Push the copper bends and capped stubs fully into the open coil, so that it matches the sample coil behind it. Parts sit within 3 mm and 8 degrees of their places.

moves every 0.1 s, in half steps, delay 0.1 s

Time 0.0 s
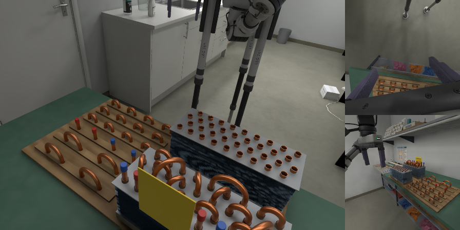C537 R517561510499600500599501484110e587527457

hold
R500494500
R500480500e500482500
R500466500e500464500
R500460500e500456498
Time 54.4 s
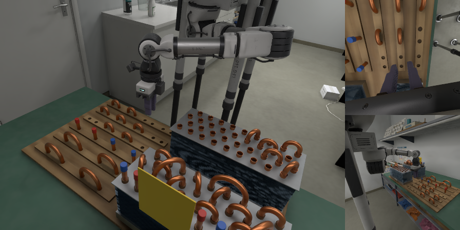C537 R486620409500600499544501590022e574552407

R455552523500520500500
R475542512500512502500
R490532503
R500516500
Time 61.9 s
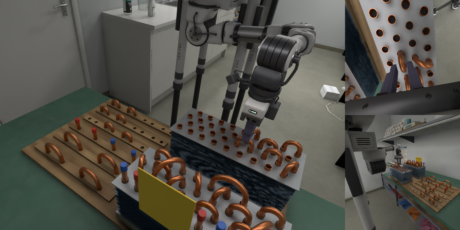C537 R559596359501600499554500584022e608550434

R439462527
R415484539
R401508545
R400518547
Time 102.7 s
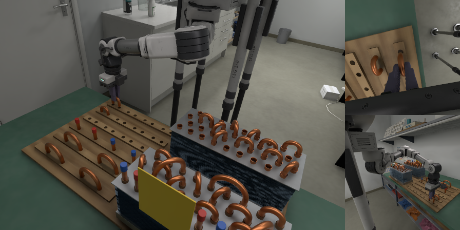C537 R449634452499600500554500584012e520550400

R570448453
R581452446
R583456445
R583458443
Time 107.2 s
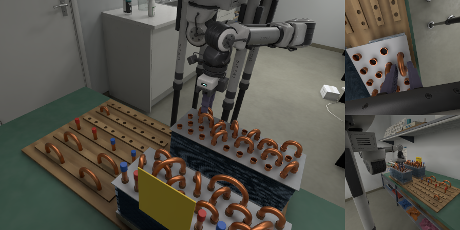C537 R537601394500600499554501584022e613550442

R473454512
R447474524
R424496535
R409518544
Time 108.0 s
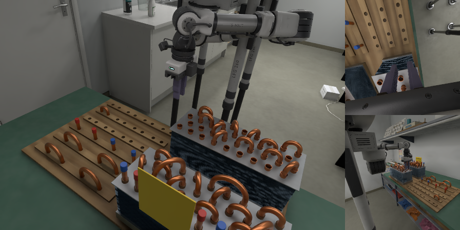C537 R509599406500600499554501584022e595541424

R406538546
R405536544
R407536544
R407536544
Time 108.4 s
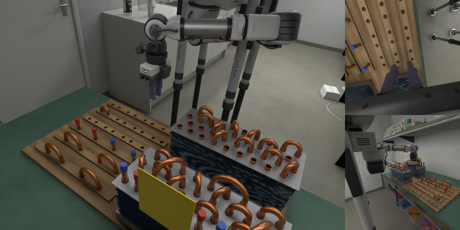C537 R492606415500600499555501584022e582540414

R405536544
R405536544
R405536544
R407536544
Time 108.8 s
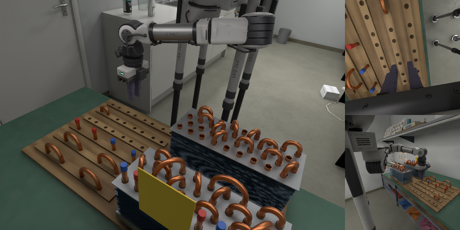C537 R472613424500600499555501584022e559541404

R405536544
R407538542
R411540541
R424542535
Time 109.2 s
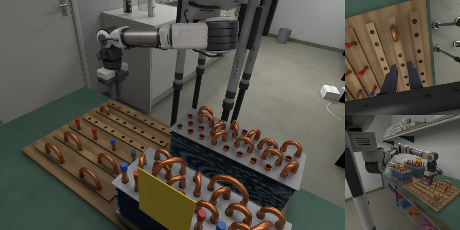C537 R452621433500600499555501584022e534545400

R441540527
R468536515
R489530506
R500518500
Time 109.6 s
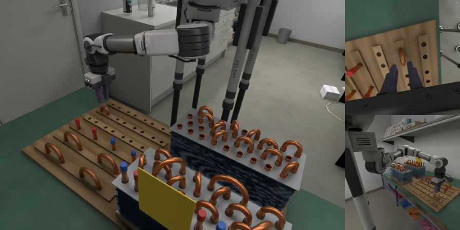C537 R440630439500600499555501584022e519550401

hold
hold
hold
R500514500502500500500
R500526500
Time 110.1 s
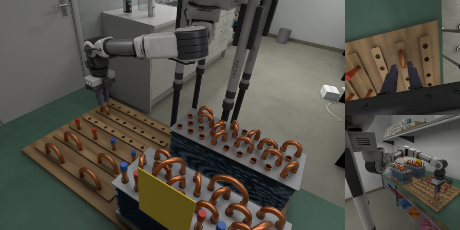C537 R440632439499600499555501584022e519551400

R500534500
R500532500
R500524500
R500514500
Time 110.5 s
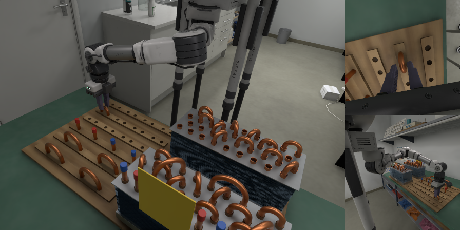C537 R440638439500600500555500584022e518555400

hold
hold
R500500500500500500478
hold
hold
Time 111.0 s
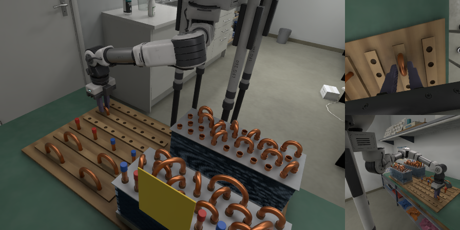C537 R440640439500600500555500584022e517556400

hold
hold
hold
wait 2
R500482500
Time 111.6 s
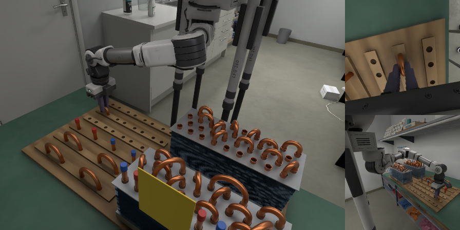C537 R440640439500600500555500584012e517556400

R504462497500502500500
R517450489500508500500
R535446479500516500500
R559446463500522500500
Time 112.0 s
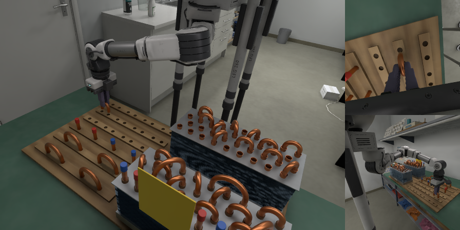C537 R443631437499600500559500581012e523550400

R578450452500528500500
R587454447500532500500
R589456447500532498500
R589458447500530498500
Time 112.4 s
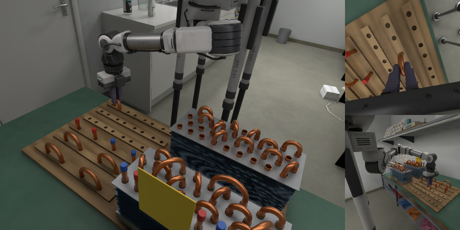C537 R458622428499600500573501568012e540546400

R589458445500530498500
R589458445500532500500
R589458445500532500500
R589458445500532498500
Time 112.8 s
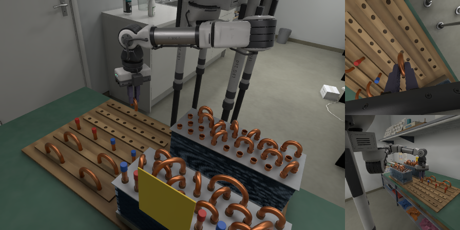C537 R479612415499600500588501547012e569543407

R589458445500532498500
R589458445500532498500
R589458445500532498500
R589458445500532498500
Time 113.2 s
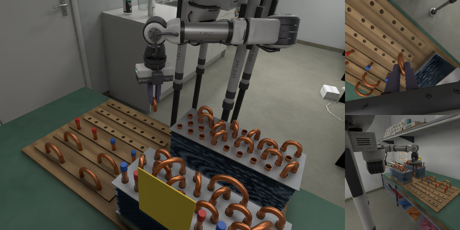C537 R496604405500600500596501529012e584543414

R589460445500530500500
R587464445500530500500
R581468448500528500500
R568482456500524498500
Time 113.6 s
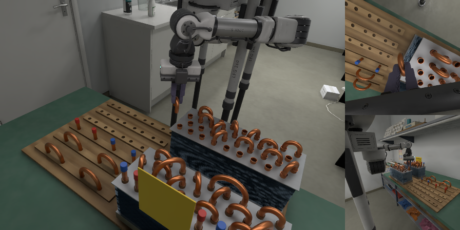C537 R516595392499600500600501505012e600546426

R554498466500520498500
R531516479500512498500
R511524492500506500500
R502518498
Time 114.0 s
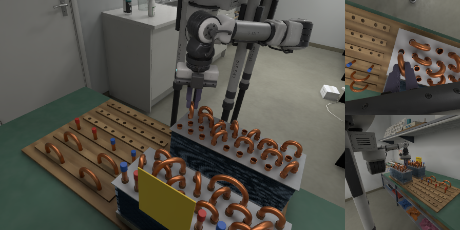C537 R524597387500600500600500495012e603549429

hold
hold
hold
R500508502
R500514502498498498500
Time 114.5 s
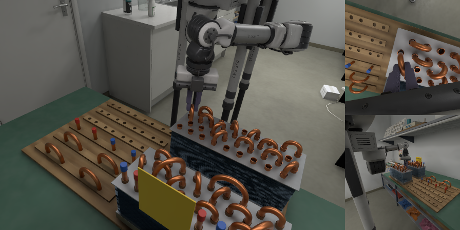C537 R524598387500600500600500494012e603550429

R500520500
R500520500
R500518500
R500514500
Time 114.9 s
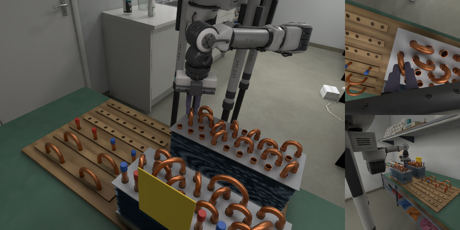C537 R524602387501600499600499495012e604551429

hold
hold
R500502500500500500510
R500500500
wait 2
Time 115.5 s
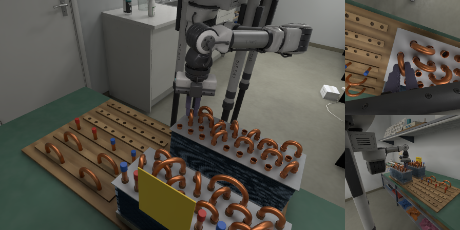C537 R524602387501600499600499495012e604551429

hold
hold
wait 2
R500482500500500500504
R498464500
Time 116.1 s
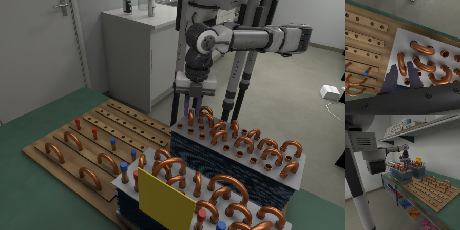C537 R524602387501600499600499495022e604551429

R490452503
R479454505
R455476511
R432504516
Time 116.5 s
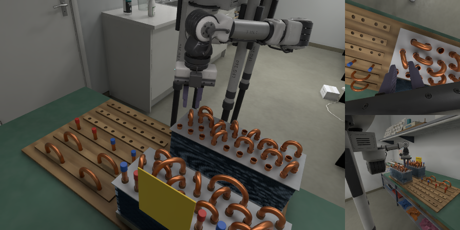C537 R522594388500600499600499495026e602547428

R412522521
R402530524
R399532525
R399532525
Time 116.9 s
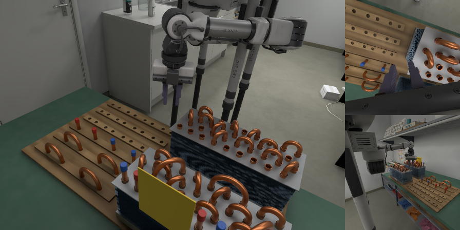C537 R502598392501600499600499495026e587546415

R396530523
R397530525
R399532525
R399532525
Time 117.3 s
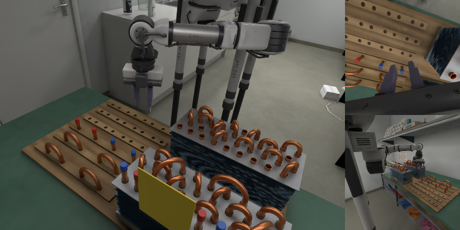C537 R483603397501600499600499495026e573546407

R398532523
R398532523500502502500
R399532525
R399530525
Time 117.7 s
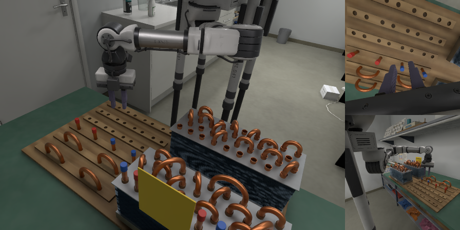C537 R462610402501600499600499495026e552548400

R396530523
R398532523
R401534525
R404534522
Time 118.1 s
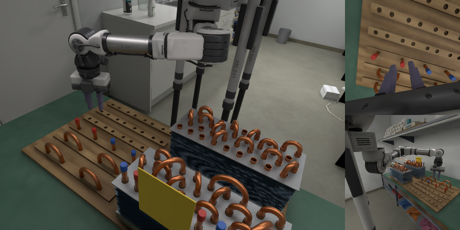C537 R440617407501600500600499495026e530552399

R418536520
R438536515
R465534507
R488530502
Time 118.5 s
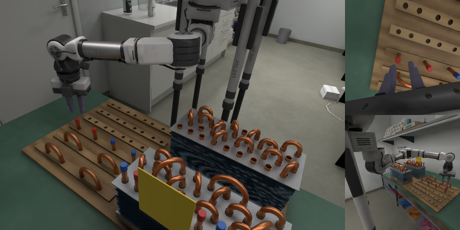C537 R423624411501600499600499494026e512557401

R500518498
hold
R500500500
hold
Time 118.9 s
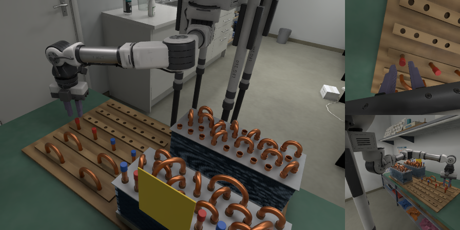C537 R422628411500600499600500494026e511559401

R500502500
R500512500
R500524500502498502500
R500530500
R502530500500500500500
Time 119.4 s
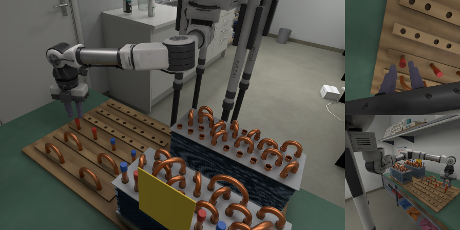C537 R422631411500600500600500495026e511561401

R500522500
R500512502
R500504500
R500502500
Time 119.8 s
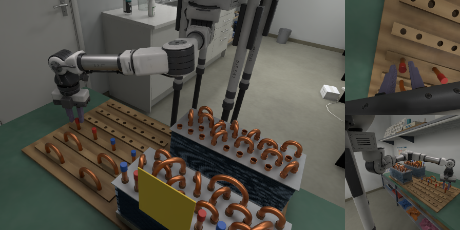C537 R422635411500600500600500495026e511563401

R500502500500500500474
hold
R500500500
hold
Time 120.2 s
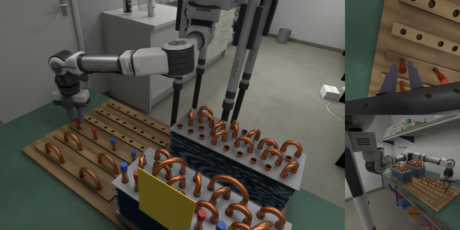C537 R422636411500600500600500495015e511563401

hold
hold
R500482500
R504460499
R517444491
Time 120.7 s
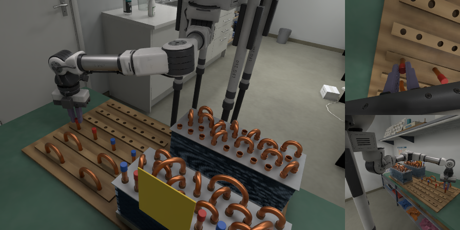C537 R422634411500600500600500495014e511561401

R536438483
R562440471
R584444464
R595452460
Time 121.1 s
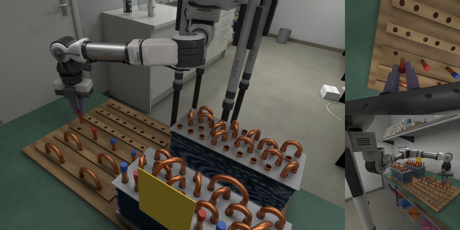C537 R429623408499600499600501495014e519556400

R597456458
R597458456
R597460456
R597462458
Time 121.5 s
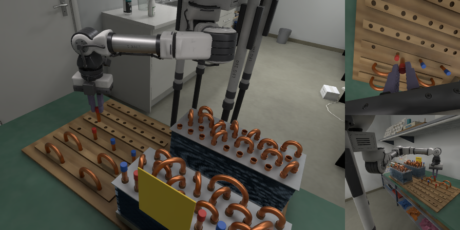C537 R449613399499600499600501495014e540550399

R597462458
R599460455
R599462455
R597462458
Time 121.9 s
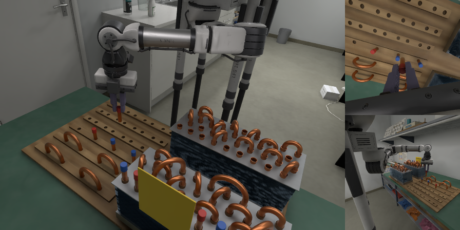C537 R472603389499600500600501495014e564546404

R597462458
R599462455
R599464455
R599466455
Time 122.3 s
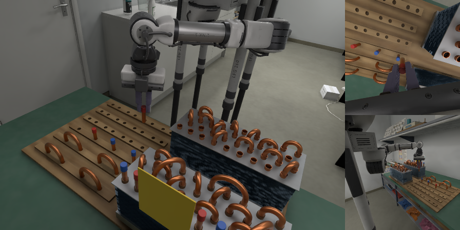C537 R490597381499600500600501495014e576544409

R599468455
R600470453
R601472455
R601476455
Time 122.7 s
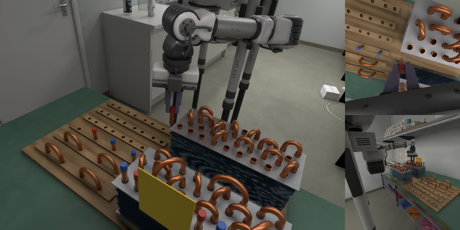C537 R514589371499600500600501495014e591544419

R601478455
R602482453
R604486452
R601494455
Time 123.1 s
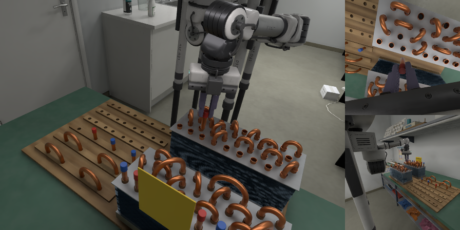C537 R535585361499600500600501495014e598544425

R595506458
R576526465
R551542476
R527544488
